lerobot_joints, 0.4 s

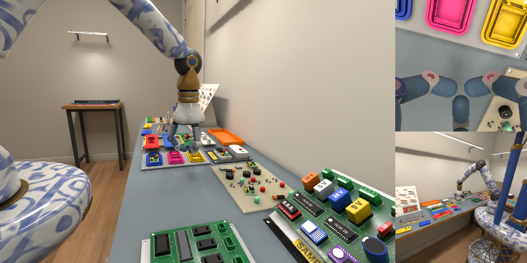R joints -41 28 -26 108 16 47 21, 477 152 67, 2 0 -100, 97 -25 2, 10, tips 0 -13 133, 11 6 133, -11 6 133. Torso joints 520. Base. Camera 378 -347 265, 23 94 -26, 97 -24 2
{"j1.pos": -40.9, "j2.pos": 28.3, "j3.pos": -25.9, "j4.pos": 107.9, "j5.pos": 16.3, "j6.pos": 46.5, "j7.pos": 20.7, "grip.pos": 7, "thumb_x.pos": 0.0, "thumb_y.pos": -13.2, "thumb_z.pos": 132.7, "index_x.pos": 11.0, "index_y.pos": 6.3, "index_z.pos": 132.8, "middle_x.pos": -11.4, "middle_y.pos": 6.3, "middle_z.pos": 132.5, "t1.pos": 519.9, "forward.pos": 0.0, "left.pos": 0.0, "turn_left.pos": 0.0}

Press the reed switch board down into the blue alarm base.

{"j1.pos": -50.6, "j2.pos": 21.2, "j3.pos": -22.3, "j4.pos": 118.4, "j5.pos": 12.0, "j6.pos": 42.0, "j7.pos": 23.0, "grip.pos": 0, "thumb_x.pos": 0.0, "thumb_y.pos": -5.5, "thumb_z.pos": 132.7, "index_x.pos": 5.0, "index_y.pos": 2.7, "index_z.pos": 132.9, "middle_x.pos": -5.2, "middle_y.pos": 3.2, "middle_z.pos": 132.6, "t1.pos": 519.8, "forward.pos": 0.1, "left.pos": -0.1, "turn_left.pos": 0.0}
